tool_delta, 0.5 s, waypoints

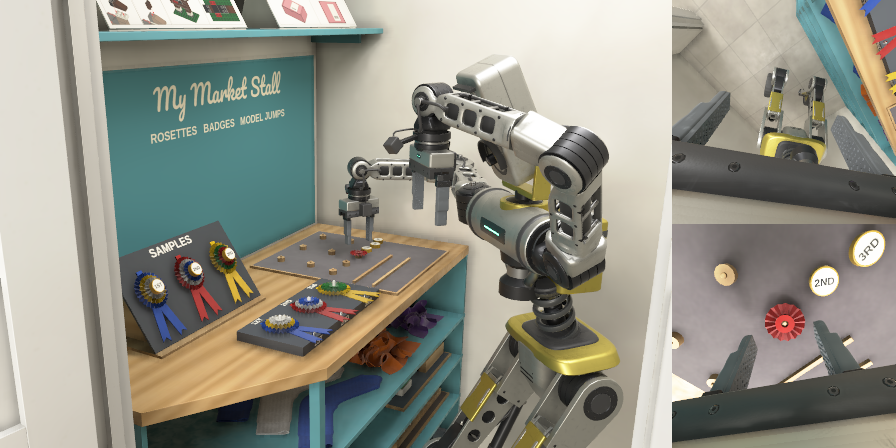R 66 606 1968, 0 100 0, 85 0 53, 62. L 177 342 1289, 0 100 0, -24 0 97, 110. Base. Camera 1533, 0 27 96, 100 0 0

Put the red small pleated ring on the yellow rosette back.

R500501535500500500500 L500500500 B500500500
